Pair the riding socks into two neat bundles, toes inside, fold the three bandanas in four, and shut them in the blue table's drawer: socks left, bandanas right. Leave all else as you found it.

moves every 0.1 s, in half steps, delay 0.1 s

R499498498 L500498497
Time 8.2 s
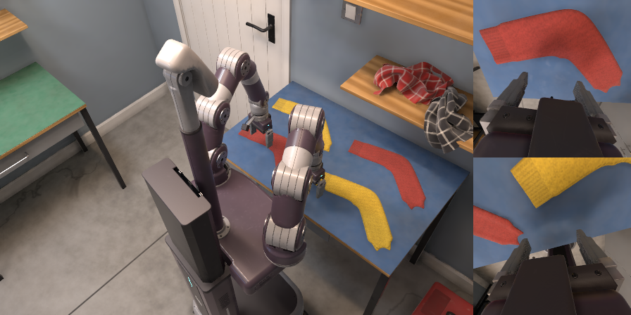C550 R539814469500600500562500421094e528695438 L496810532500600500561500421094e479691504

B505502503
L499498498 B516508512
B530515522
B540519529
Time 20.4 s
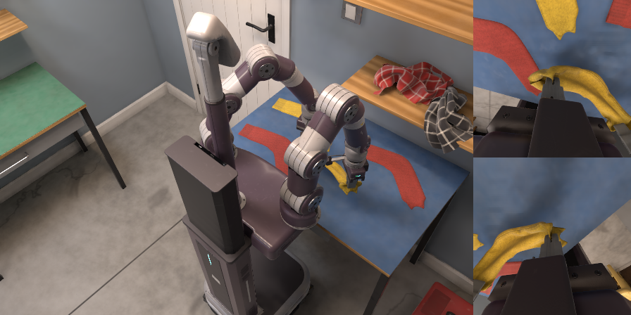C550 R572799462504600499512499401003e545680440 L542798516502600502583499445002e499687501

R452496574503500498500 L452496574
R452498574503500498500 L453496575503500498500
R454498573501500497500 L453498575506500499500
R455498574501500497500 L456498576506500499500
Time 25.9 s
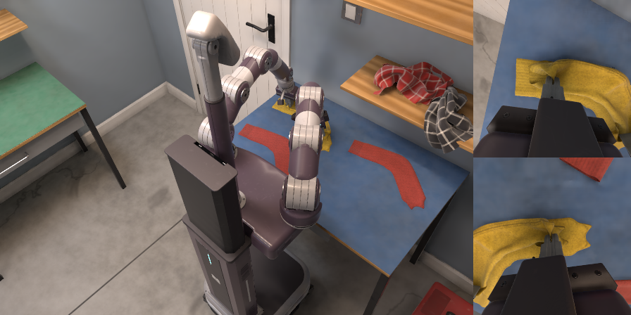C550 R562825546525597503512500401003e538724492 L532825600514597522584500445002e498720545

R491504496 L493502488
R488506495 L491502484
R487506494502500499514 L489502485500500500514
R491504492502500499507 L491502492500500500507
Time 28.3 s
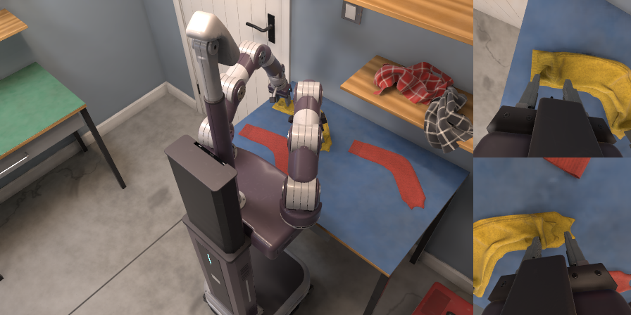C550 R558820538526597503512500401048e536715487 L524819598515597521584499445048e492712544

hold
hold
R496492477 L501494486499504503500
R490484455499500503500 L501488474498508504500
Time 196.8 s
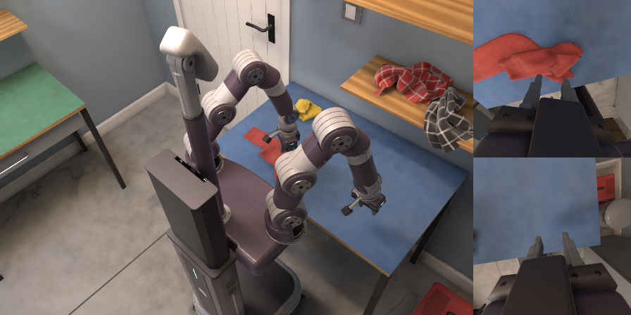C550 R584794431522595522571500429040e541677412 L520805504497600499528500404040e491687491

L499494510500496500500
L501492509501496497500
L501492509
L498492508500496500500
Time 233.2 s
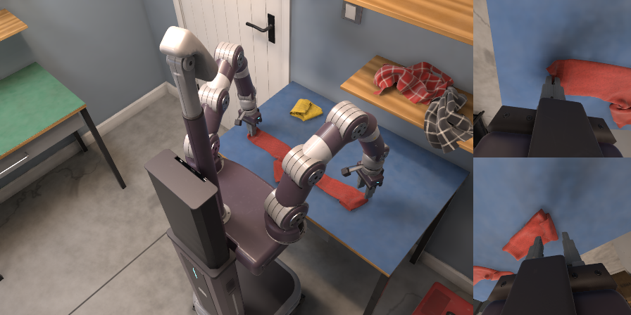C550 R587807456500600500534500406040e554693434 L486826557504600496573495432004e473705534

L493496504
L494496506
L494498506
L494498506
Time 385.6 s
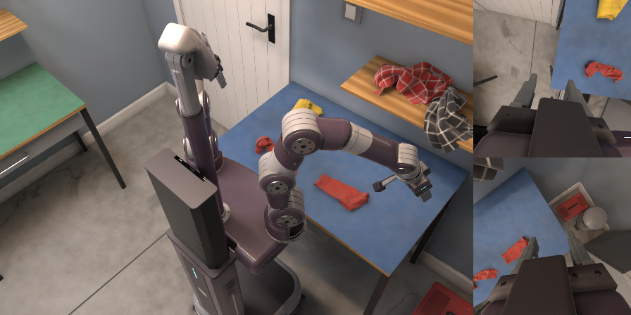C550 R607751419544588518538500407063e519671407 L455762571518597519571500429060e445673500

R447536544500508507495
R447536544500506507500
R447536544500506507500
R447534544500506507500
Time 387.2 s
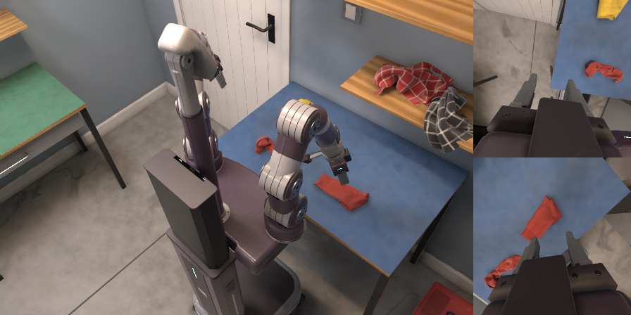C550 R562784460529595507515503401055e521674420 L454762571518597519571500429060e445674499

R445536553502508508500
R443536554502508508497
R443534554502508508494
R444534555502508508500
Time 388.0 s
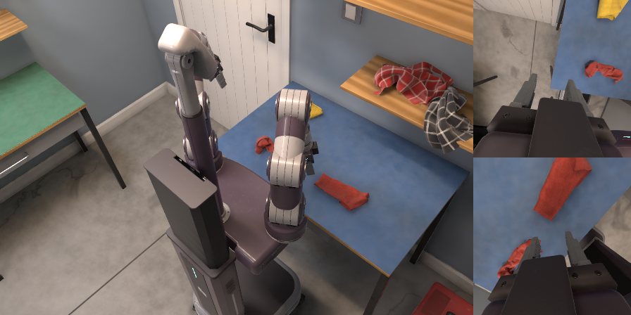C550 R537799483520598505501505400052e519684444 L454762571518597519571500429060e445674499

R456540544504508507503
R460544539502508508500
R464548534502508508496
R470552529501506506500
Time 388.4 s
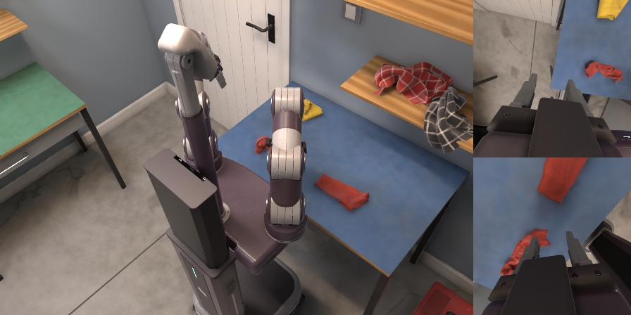C550 R528809492516599505494506400055e517692455 L454762571518597519571500429060e445674499

R476558523502504503500
R482562517
R486560512
R492548507
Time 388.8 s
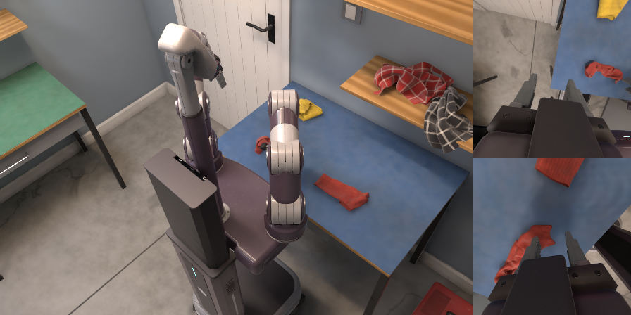C550 R524822497515599505492506400051e515703463 L454762571518597519571500429060e445674499

R496532505
R499514503
R500504500
hold
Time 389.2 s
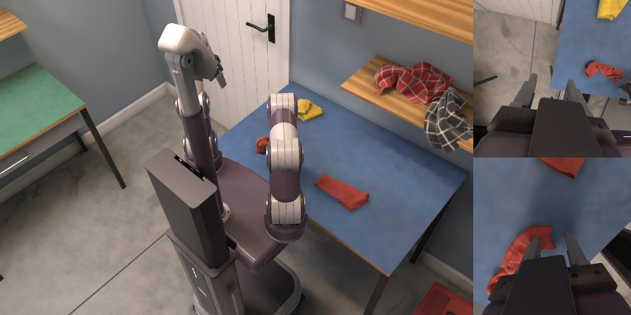C550 R523827497515599505492506401051e514707465 L454762571518597519571500429060e445674499

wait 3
R501498497
R502498496
hold
hold
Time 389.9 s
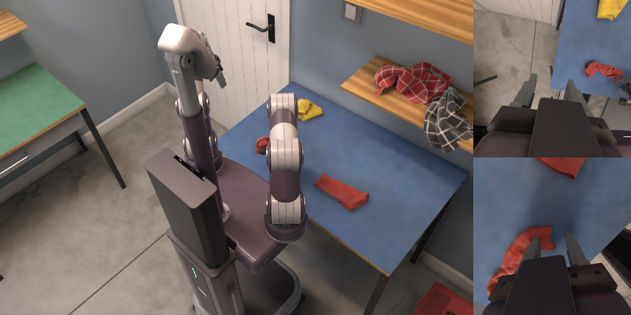C550 R524827497515599505492506401051e515707465 L454762571518597518571500429060e445674499

hold
R500502504
R501504509
R500502507
hold
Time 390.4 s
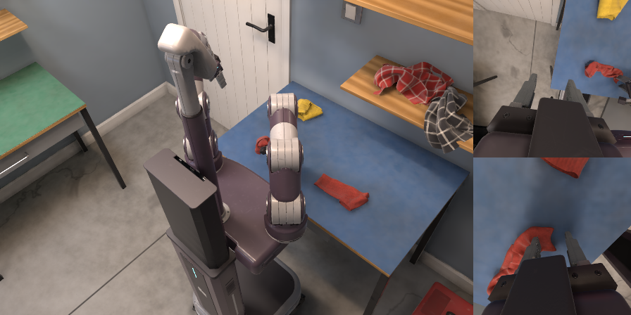C550 R524828499515599505492506400051e515708466 L454762571518597519571500429060e445674499

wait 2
R501500497
R501502497
R501504497
hold
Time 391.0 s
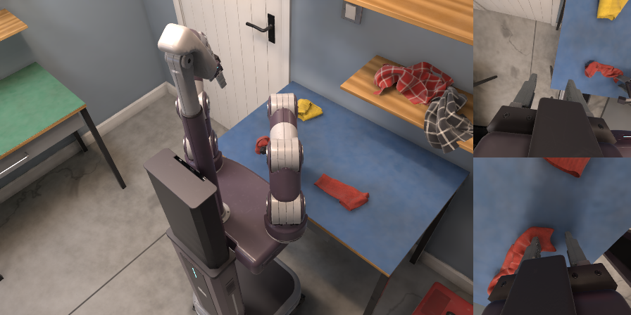C550 R524828499515599505492506401051e515708467 L454762571518597519571500429060e445674499

R501502497
R502502499
R501502497
R499502498
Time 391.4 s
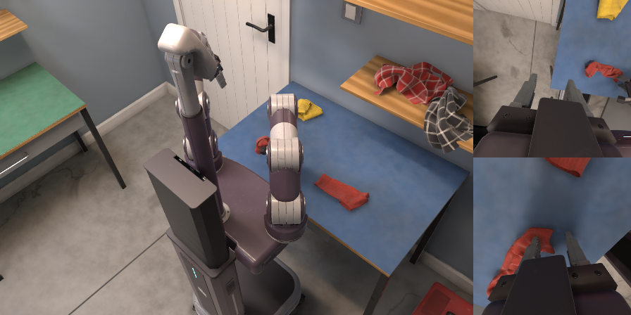C550 R524829499515599505492506400051e515708467 L454762571518597519571500429060e445674499

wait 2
R500504500501500502491
R500504504
R501502509502502499484
R502502511502502499500
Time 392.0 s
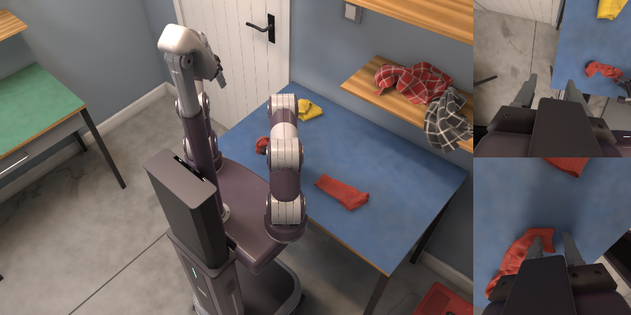C550 R524829499514599504492505400035e515709467 L454762571519596519571500429060e445674499

R503502510500500500492
R503500510
R502500508502500499490
R501500509502500499490
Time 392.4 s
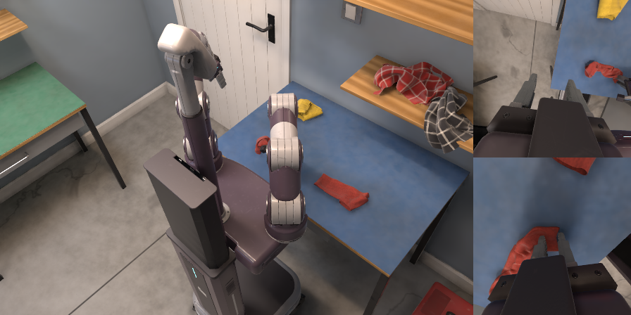C550 R524829502514599505492506401016e515709468 L454762571518597519571500429060e445674499

R501500506500500500493
R503502510
R502502508500500500495
R502502508
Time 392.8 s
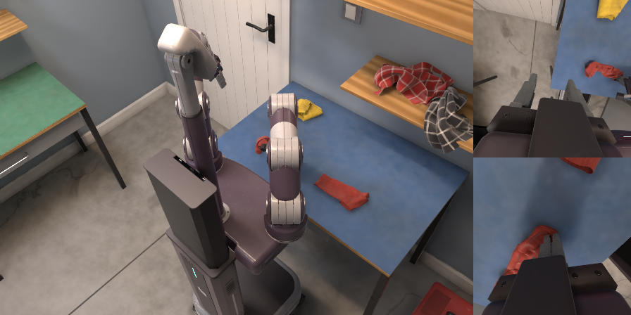C550 R524829504514599505492506401003e515710469 L454762571519597519571500429060e445674499

R501502506
hold
hold
hold
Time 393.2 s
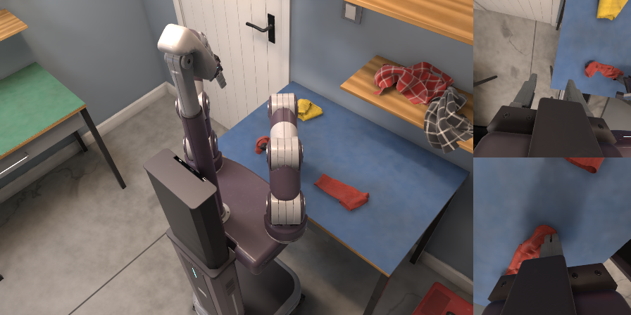C550 R524829504514599504492506400003e515710469 L454762571519597519571500429060e445674500

R501498502
R501494502
R501490502
R499486498
R500486496
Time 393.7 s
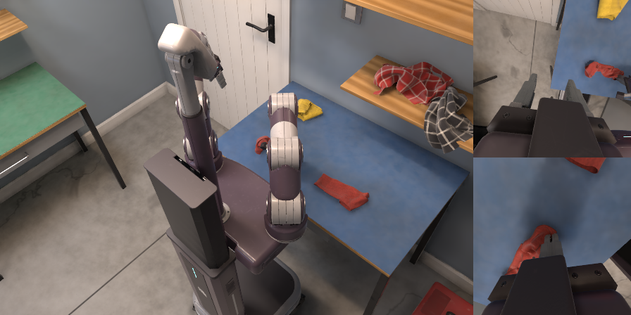C550 R524827505514599505492506401003e515709469 L454762571518597518571500429060e445674499

R501488497
R501488497
R501486497
R499486498
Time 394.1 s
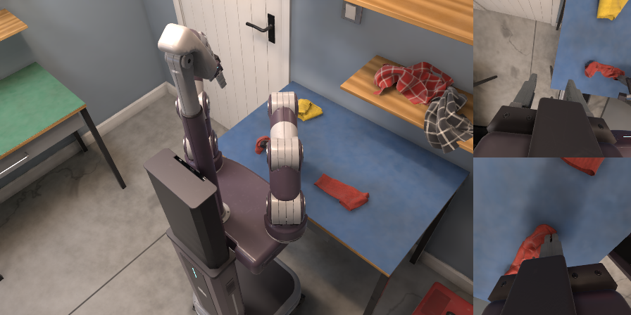C550 R524825505514599505492506400003e515707468 L454762571518597518571500429060e445674499

R499488498
R501488497
R501488497
R501488497
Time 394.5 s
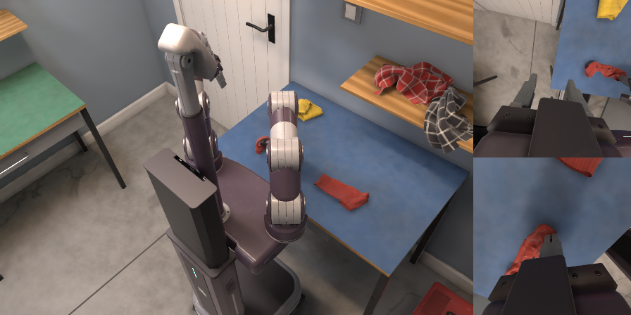C550 R524822505514599505492506401003e515705467 L454762571518597518571500429060e445674499

R499486498
R499486498
R499488498
R499488498
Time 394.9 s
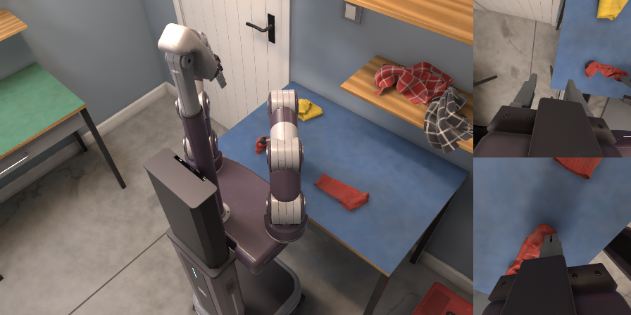C550 R524820505514599505492506401003e515703465 L454762571518597518571500429060e445674499

R501486497
R501486497
R499488498
R499488498
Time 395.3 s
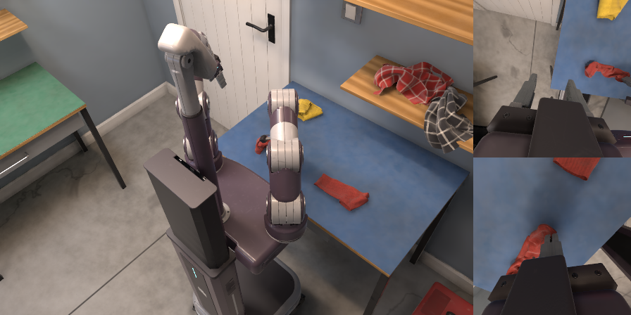C550 R524817505514599505492506401003e515701464 L454762571518597518571500429060e445674499

R500488500
R500488500
R499486498
R499486498
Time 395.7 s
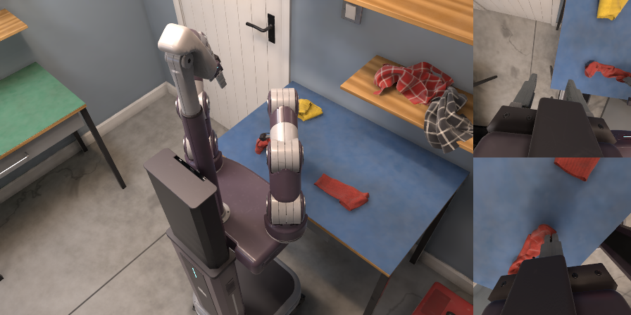C550 R524815505514599505492506401003e515700463 L454762571518597518571500429060e445674499

R499488498
R499488498
R500488500
R500488500
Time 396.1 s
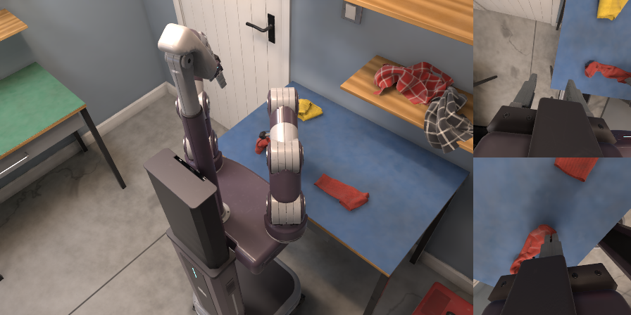C550 R524812505514599505492506401003e515698462 L454762571518597518571500429060e445674499

R499486498
R499486498
R500488500
R498488501
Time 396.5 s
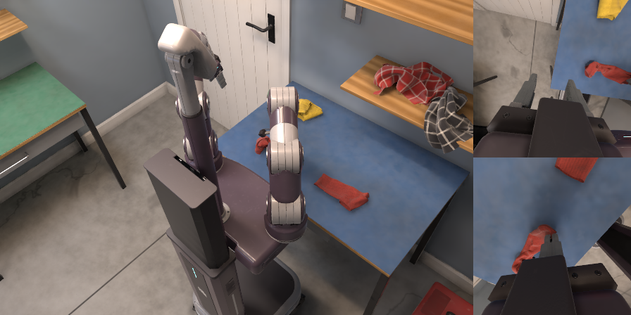C550 R524810505514599505492506401003e514697461 L454762571518597518571500429060e445674499

R498486501
R500486500
R499488498
R499488498
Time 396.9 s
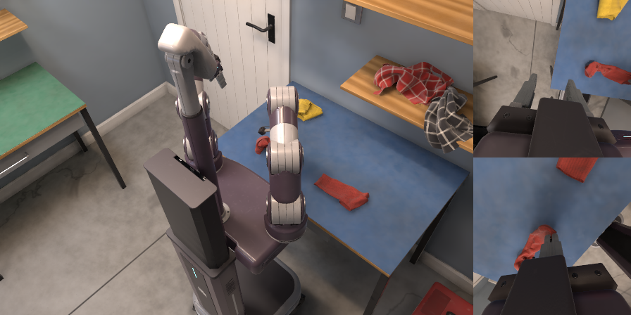C550 R524807506514599505492506401003e514696460 L454762571518597518571500429060e445674499

R500488500
R500488500
R498486501
R497486499
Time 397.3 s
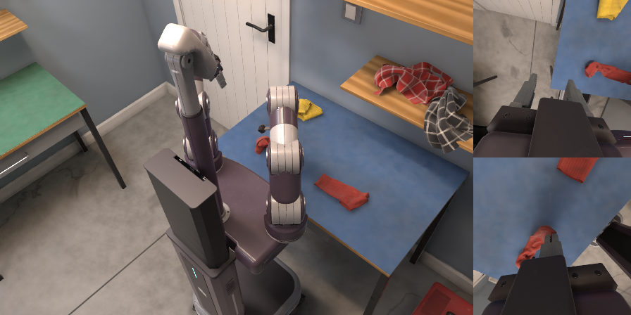C550 R523805506514599505492506401003e514694459 L454762571518597518571500429060e445674499

R498486501
R500488500
R500486500
R500486500
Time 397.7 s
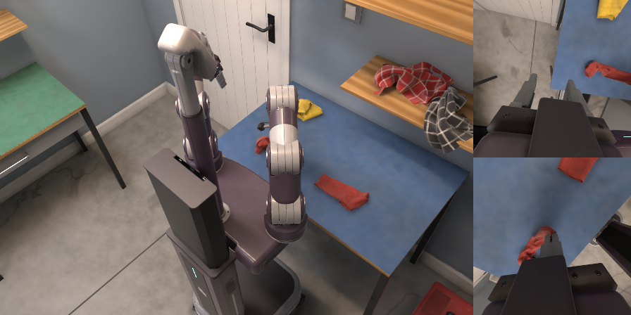C550 R523803507514599505492506401003e514693458 L454762571518597518571500429060e445674499

R498486501
R498486501
R500486500
R499486498
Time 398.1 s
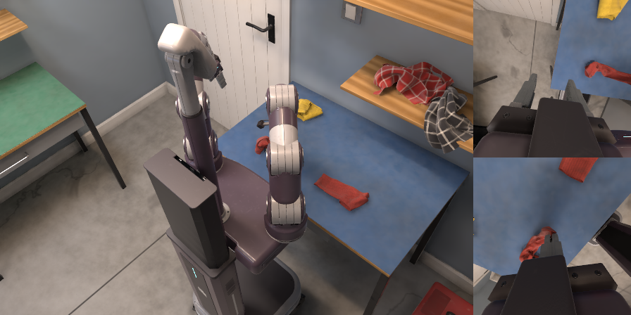C550 R523801508514599505492506401003e514692458 L454762571518597518571500429060e445674499

R500486500
R500486500
R500484500
R498482501
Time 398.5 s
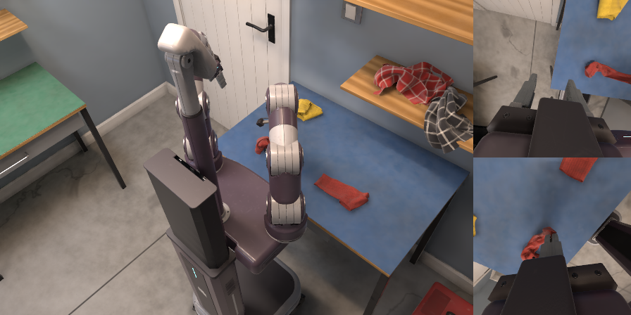C550 R522798508514599505492506401003e514691457 L454762571518597518571500429060e445674499

R500482500
R500484500
R501482502
R501498497500500500500
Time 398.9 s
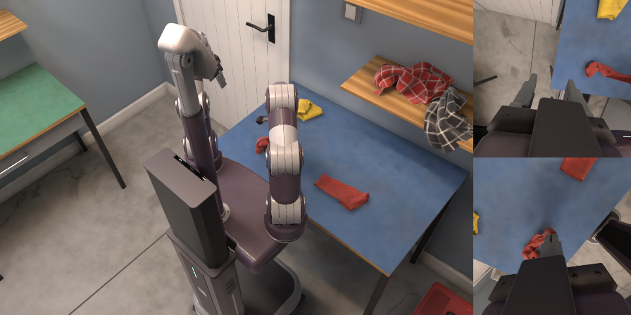C550 R522796509514599505492506401003e513691456 L454762571518597518571500429060e445674499

R503502494
hold
hold
hold
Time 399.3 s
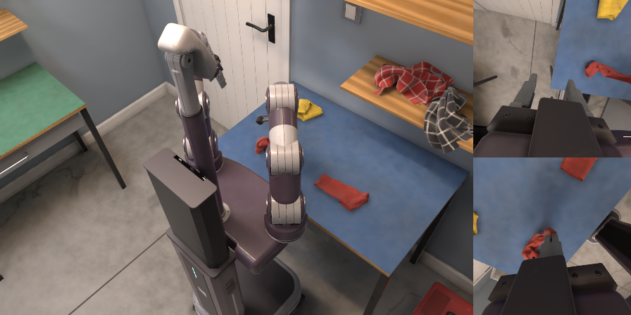C550 R522797509513599505492506400003e514691457 L454762571518597518571500429060e445674499

hold
R502494496501500497500 L518506499502500499503
L538514501502500499495
L556522505503500498500
R503492498 L567528508504500495495
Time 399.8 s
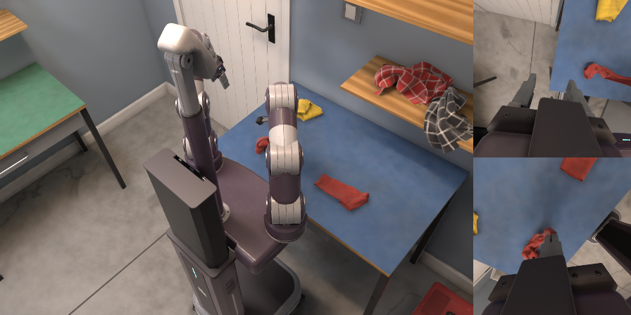C550 R522797509514599505492506400003e513691457 L460765572519596519571500429055e448675501

L571532507504500495500
L574532508504500495496
L574532508504500495500
L572532509504500495497
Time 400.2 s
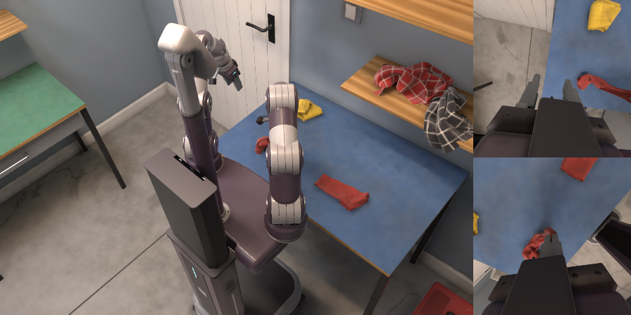C550 R522797509514599505492506400003e513691457 L475772575521595522571500429048e453678507

L572534509504500495500
L572534509504502495497
L573534511506502494500
L573534511506500494497
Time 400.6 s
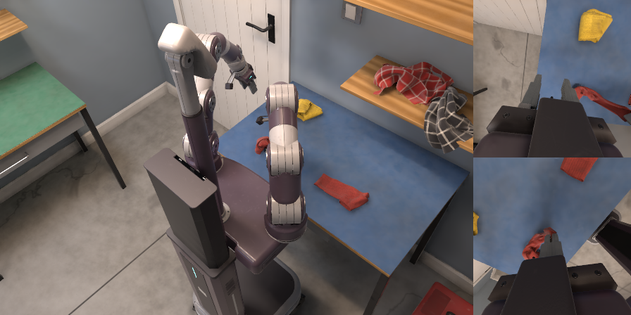C550 R522797509514599505492506400003e513691457 L491780578524594524570500429042e461683513

L572532512504500495500
L572534512504500495500
L572534512504500495500
L572534512504500495497
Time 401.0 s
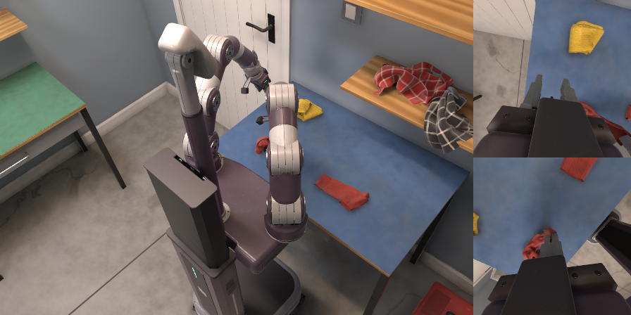C550 R522797509514599505492506400003e513691456 L507789581526593526571500429039e470690519

L572536512504500495500
L572536512506500494500
L571536514
L571534514504500495496
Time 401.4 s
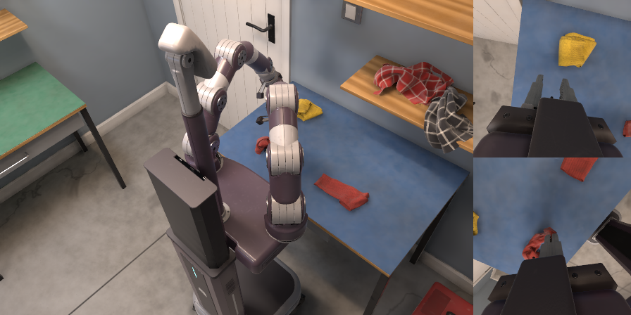C550 R522797509514599505492506400003e513691456 L522797585529591529571500429036e480699524

L571536514504500495500
L568536514504500495500
L564534511504500495500
L557530511
